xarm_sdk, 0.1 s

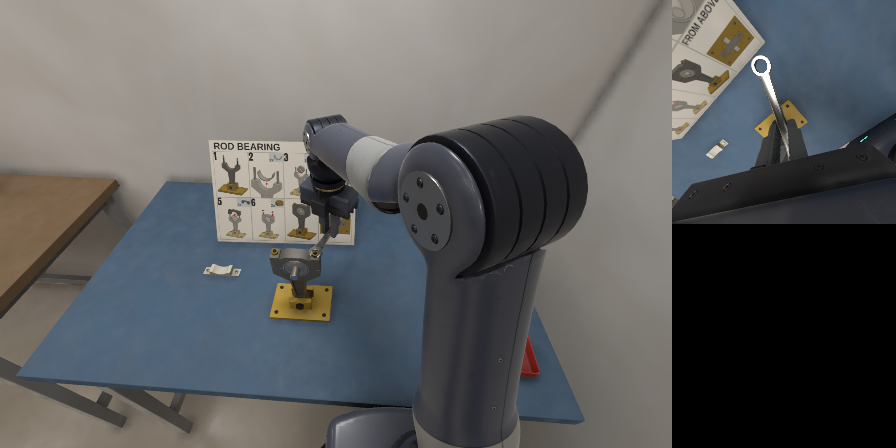R 479 189 213, -1 -1 -100, -44 -90 1, 13. Base. Head 2 45. Camera 23 158 692, 70 3 -71, 4 -100 0
arm.set_servo_cartesian([478.7, 189.3, 213.0, 179.5, 0.2, -26.1])
arm.set_gripper_position(101)
base.move(0.0, 0.0, 0.0)
head.move(2.4, 45.3)

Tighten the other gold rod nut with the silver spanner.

arm.set_servo_cartesian([472.1, 178.9, 213.3, 179.4, 0.2, -36.1])
arm.set_gripper_position(0)
base.move(0.1, -0.1, 0.0)
